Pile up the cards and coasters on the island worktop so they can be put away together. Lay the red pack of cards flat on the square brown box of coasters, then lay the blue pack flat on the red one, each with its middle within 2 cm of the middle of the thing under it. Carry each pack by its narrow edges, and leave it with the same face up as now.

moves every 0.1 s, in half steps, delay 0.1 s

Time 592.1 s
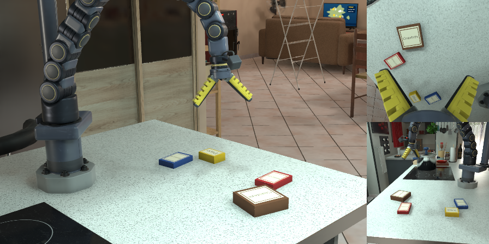C515 R523574553507599487402504480088e480498574

hold
R505508504494500499500
R514518510487500498500
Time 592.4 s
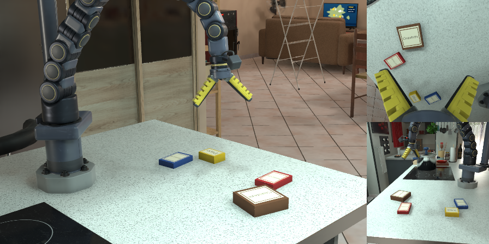C515 R523575553507599485402504480088e481498575

R522530520479496497500
R529542527474490495500
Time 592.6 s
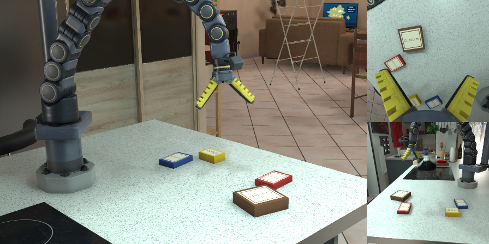C515 R525578555508597478402504479088e483501580

R534548528472484494500
R534548528474478492500
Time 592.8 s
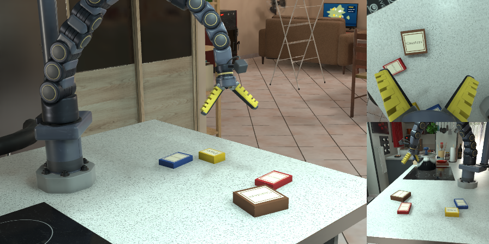C515 R529583559512594469404503473088e487505588

R533544527477472493500
R532540525481468493500
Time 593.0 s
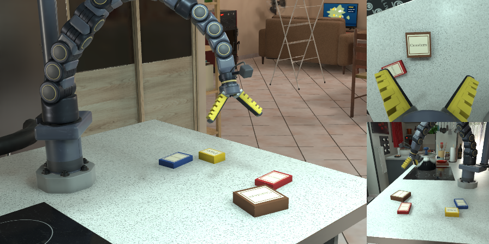C515 R533588562518591462407503463088e489510594

R528538523484466493500
R525538522487466494500
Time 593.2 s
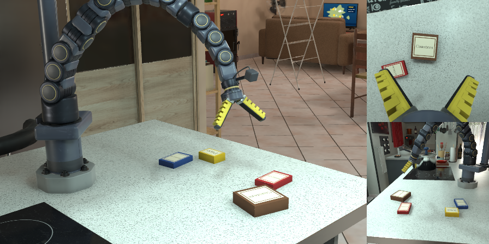C515 R536592564525588459413502451088e490514597

R522534520490466492500
R521530518491464494500
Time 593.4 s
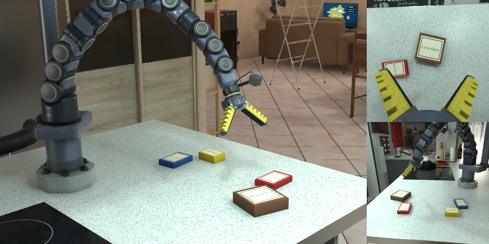C515 R538596567533586460420502440088e491518600

R521528518492462495500
R519528516494464494500
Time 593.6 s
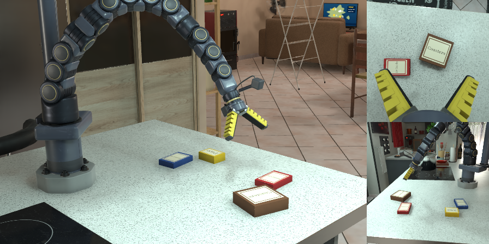C515 R541599569540584462430501429088e491520601

R518526514497464495500
R517524513497462495500
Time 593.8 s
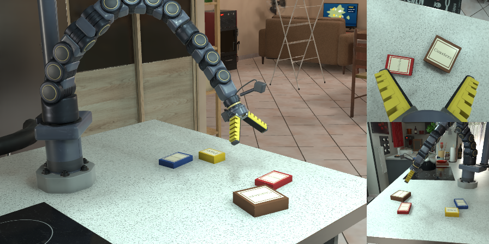C515 R543602571546582467440502420088e492523600

R516524514497462495500
R516524514498464497500
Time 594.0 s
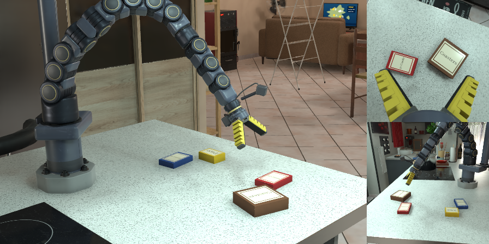C515 R544604572551581471449502414088e492524600

R516524514499464498500
R515522512499462498500
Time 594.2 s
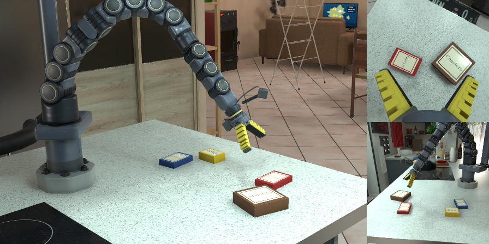C515 R546608574556580480464501407088e493527596

R515520512500462496500
R512520511501464497500
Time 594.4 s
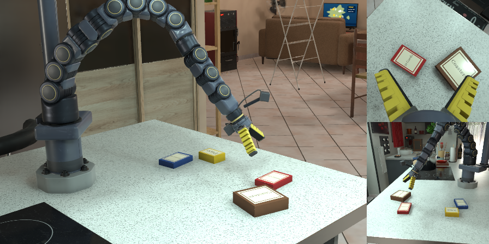C515 R548609575559580486475501403088e494528595

R512520511499462498500
R512520511499462498500
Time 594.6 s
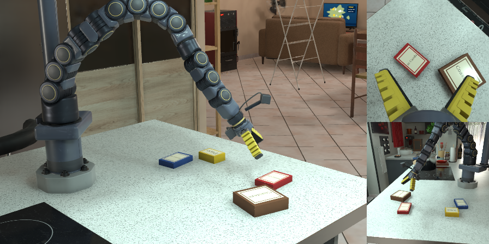C515 R549612576561579496492501400088e495530588

R513520513500462500500
R515518512500462500500
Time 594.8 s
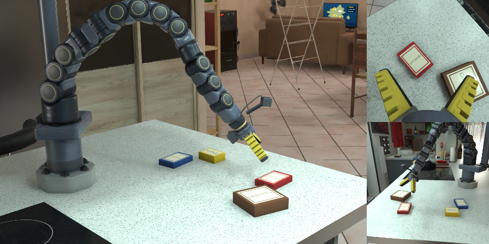C515 R550614577561579504506501400088e497532583

R514516510502462499500
R511518510500464500500
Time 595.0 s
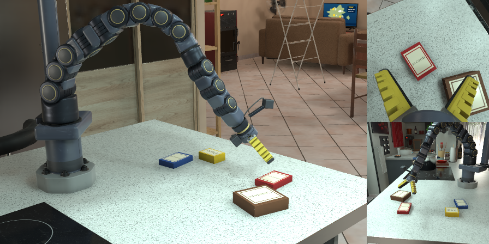C515 R552616578561579513520501402088e498534578

R511520510500462500500
R511516507500462500500
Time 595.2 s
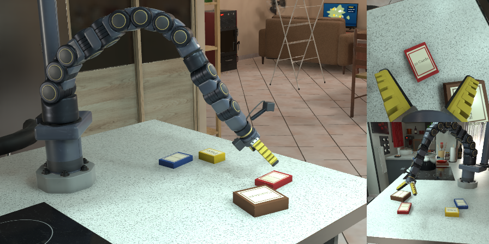C515 R553618579558578521534501406088e499537575

R507518507498462501500
R508518509500462500500
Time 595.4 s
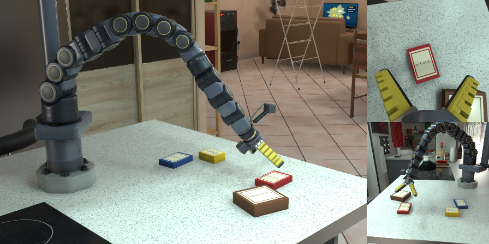C515 R554620580554579529547500412088e500540572

R510518508500464500500
R508516509500464500500
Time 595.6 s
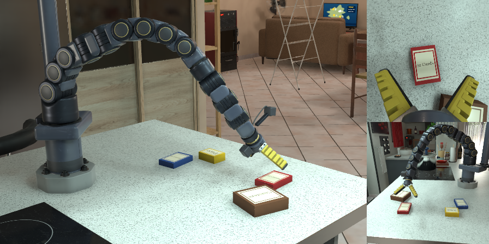C515 R555622581550579536559500419088e501543569

R506516506498472501500
R509514506500480500500
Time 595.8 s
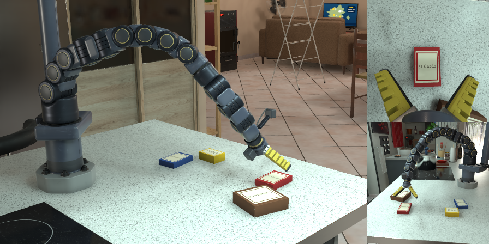C515 R556624582545579541568500426088e502546567

R505512504500490500500
R503506501500496500500
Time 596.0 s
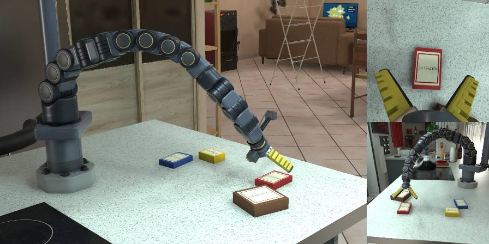C515 R557625583543579543571500429088e503548566

hold
R500500500
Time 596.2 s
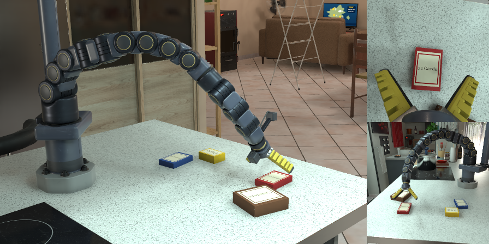C515 R557625582543579543571500430088e503549566

hold
R502512503
R510530508
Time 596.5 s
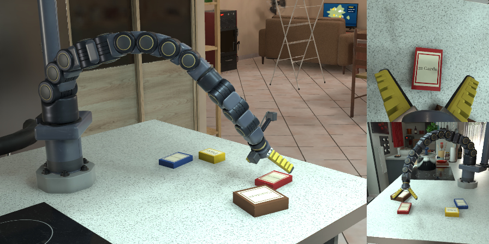C515 R557626583543579543571500430088e503549566

R512540511
R511538510
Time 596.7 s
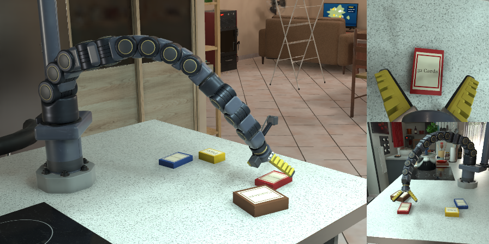C515 R558631584542580543571500430088e504554566

R509528506
R507514503499500498460
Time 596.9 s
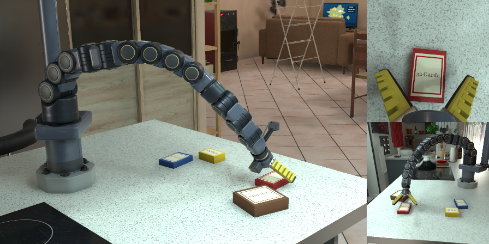C515 R559634585542580543571500430088e505557566

R504508502500500500460
R502506503500500500460
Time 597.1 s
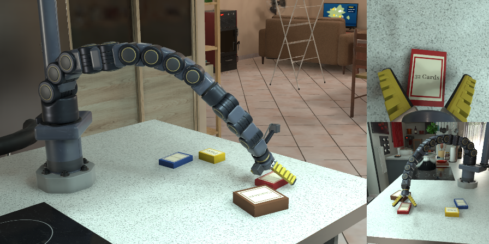C515 R560635585543579543571500430065e505558566

R499504503500500500460
R498504501500500500490
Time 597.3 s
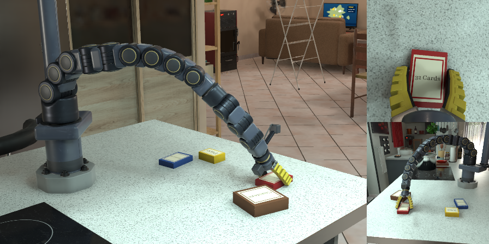C515 R560635585543579543571500430057e506559566

R498502501500500500490
R498502501501500502490
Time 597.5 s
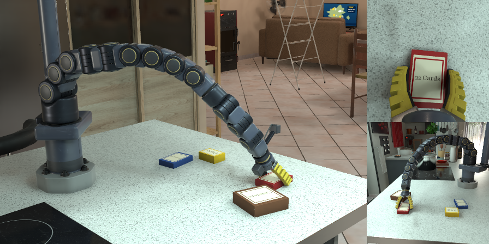C515 R560635585543579543571499430057e505559567

hold
hold
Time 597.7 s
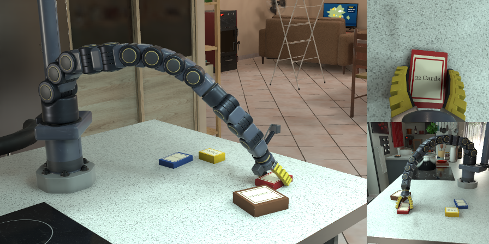C515 R560635585543580543571500430057e506559566

R497486499500502500500
R493468497500504500500
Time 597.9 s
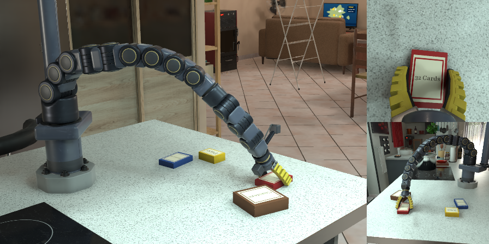C515 R559634585543580543571500429057e505558567

R485448483500510500500
R470434471500518500500
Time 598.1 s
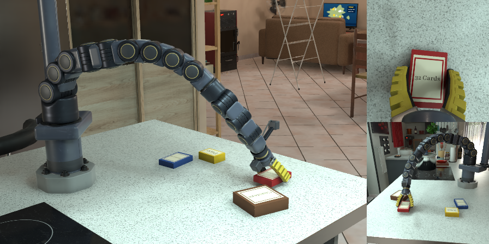C515 R558629584544579541568500427057e504552567

R448440457500524500500
R434452442500526500500
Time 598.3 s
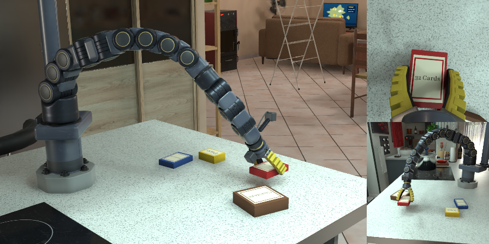C515 R553622580548579538562500421057e500543568

R429470436500526500500e459444471
R432486439500524500500
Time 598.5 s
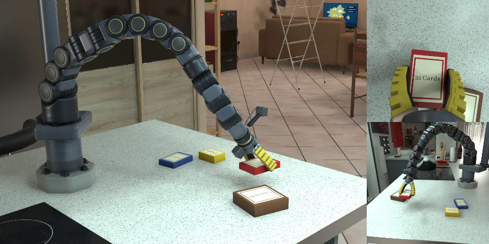C515 R545618572552579532553500415057e495536565

R447504453500518500500
R468512463498512501500
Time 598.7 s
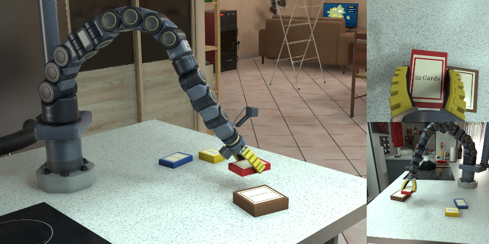C515 R539618567554579529547500412057e492534561

R484512482
R496504493500502500500
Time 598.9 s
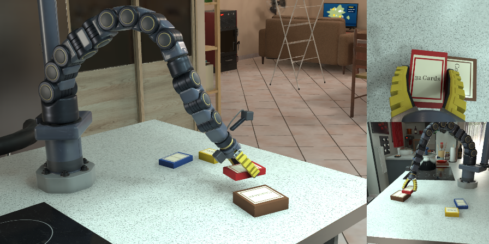C515 R537620564554580527545500411057e491535559

hold
hold
